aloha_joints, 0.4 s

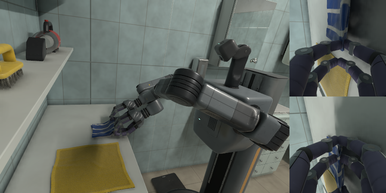R joints 86 117 -100 137 -134 29 44, 534 -396 903, 84 1 -54, -54 3 -84, 0, tips 22 -5 177, 22 7 177, -22 11 176, -22 -9 177. L joints 114 -15 -111 95 -123 81 -60, 535 -240 909, 84 -3 -55, -55 -3 -84, 0, tips 22 17 178, 22 1 171, -22 -5 177, -22 7 177. Torso joints 554. Camera 690 588 1445, -32 -88 -35, -95 30 11
[1.995, -0.254, -1.945, 1.663, -2.154, 1.413, -1.052, 0.00, 0.022, 0.017, 0.178, 0.022, 0.001, 0.171, -0.022, -0.005, 0.177, -0.022, 0.007, 0.177, 1.498, 2.049, -1.738, 2.388, -2.334, 0.500, 0.776, 0.00, 0.022, -0.005, 0.177, 0.022, 0.007, 0.177, -0.022, 0.011, 0.176, -0.022, -0.009, 0.177, 0.554]

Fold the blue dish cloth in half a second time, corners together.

[1.992, -0.255, -1.944, 1.666, -2.149, 1.416, -1.047, 0.00, 0.022, 0.005, 0.174, 0.022, 0.022, 0.156, -0.022, 0.033, 0.152, -0.022, -0.031, 0.153, 1.486, 2.060, -1.740, 2.391, -2.323, 0.490, 0.767, 0.00, 0.022, 0.023, 0.161, 0.022, -0.032, 0.152, -0.022, -0.027, 0.154, -0.022, 0.029, 0.154, 0.554]
